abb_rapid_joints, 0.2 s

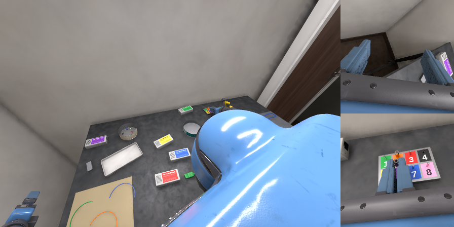R joints 79 45 45 54 -59 111, 366 -892 51, 78 -38 -50, -44 -90 0, 8. L joints 6 0 135 0 -80 -146, 549 263 130, 81 8 -58, 40 -79 45, 94. Torso joints 560. Base. Head -46 41. Camera 88 -61 694, 52 -54 -66, -72 -69 0
T_ROB_R: MoveAbsJ [79.4,45.5,45.1,54.3,-59.4,111.0], vmax, fine, tool0;
T_ROB_R: g_MoveTo 8.0;
T_ROB_L: MoveAbsJ [5.8,0.1,134.7,0.1,-80.1,-146.3], vmax, fine, tool0;
T_ROB_L: g_MoveTo 94.0;
Set_torso [559.9];
Set_base [0.0,0.0,0.0];
Set_head [-46.3,41.4];

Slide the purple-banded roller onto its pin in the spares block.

T_ROB_R: MoveAbsJ [79.3,45.7,44.3,54.2,-59.1,110.5], vmax, fine, tool0;
T_ROB_R: g_MoveTo 0.1;
Set_head [-46.2,41.4];
